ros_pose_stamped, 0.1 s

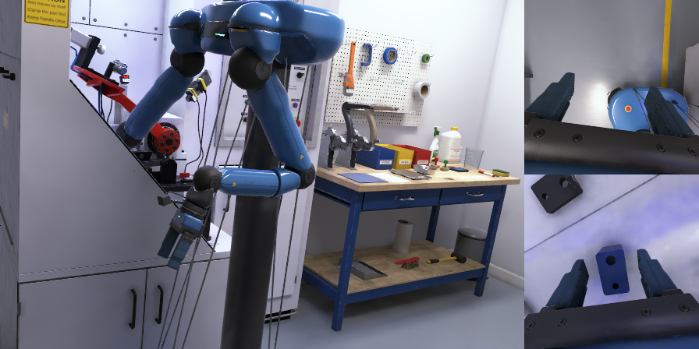R 326 -689 768, -7 -25 -97, -96 27 0, 66. L 272 242 951, 42 6 -90, -12 -99 -12, 94. Base. Camera 726 1380 1457, -51 -83 -21, -86 50 11
right_pose: {position: {x: 0.3259, y: -0.6887, z: 0.7684}, orientation: {x: 0.600, y: -0.789, z: 0.079, w: 0.104}}
right_gripper: {position: 0.0665}
left_pose: {position: {x: 0.2723, y: 0.2415, z: 0.9508}, orientation: {x: -0.973, y: 0.070, z: -0.214, w: 0.047}}
left_gripper: {position: 0.0940}
base: {forward: 0.0000, left: 0.0000, turn_left: 0.000}

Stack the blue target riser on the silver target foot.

right_pose: {position: {x: 0.3260, y: -0.6888, z: 0.7642}, orientation: {x: 0.600, y: -0.789, z: 0.079, w: 0.104}}
left_pose: {position: {x: 0.2724, y: 0.2414, z: 0.9467}, orientation: {x: -0.973, y: 0.070, z: -0.214, w: 0.047}}
